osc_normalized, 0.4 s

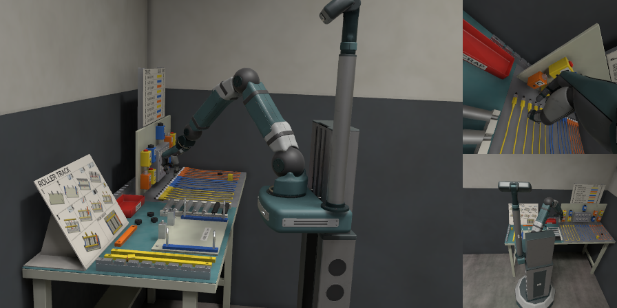R 468 -467 137, -7 -21 -98, 82 -57 7, 14, tips 15 27 125, 15 67 126, 7 44 74. Base. Camera 439 1592 628, -11 -98 -19, -99 10 4

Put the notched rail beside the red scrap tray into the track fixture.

[0.498, 0.279, 0.003, -0.122, 0.097, 0.411, 0.72, 0.000, 0.000, 0.000, 0.000, 0.000, 0.000, 0.000, 0.000, 0.000, 0.000, 0.000, 0.000]
